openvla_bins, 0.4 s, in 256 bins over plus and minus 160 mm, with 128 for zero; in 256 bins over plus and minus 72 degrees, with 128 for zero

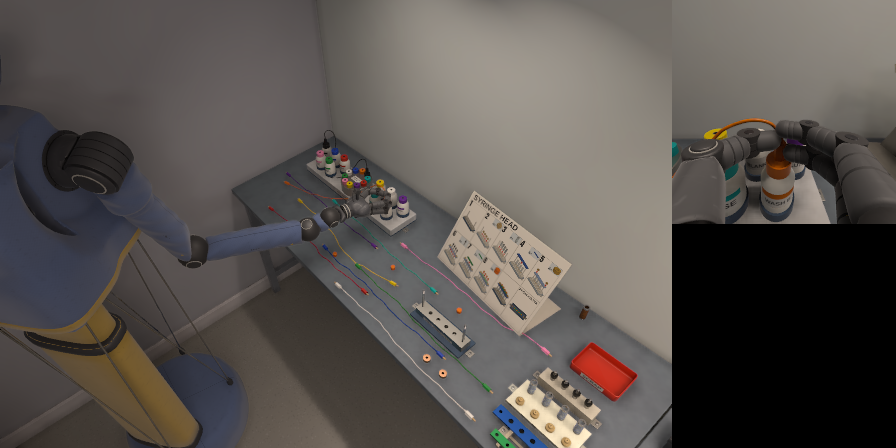R 203 -114 1864, 86 -34 38, 51 56 -65, 0, tips 0 -15 160, 15 0 159, -15 10 160. Base. Camera 1402, -10 -71 -70

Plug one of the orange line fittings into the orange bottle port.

127 122 124 128 128 128 0 128 113 138 128 146 136 128 144 135 128 128 128
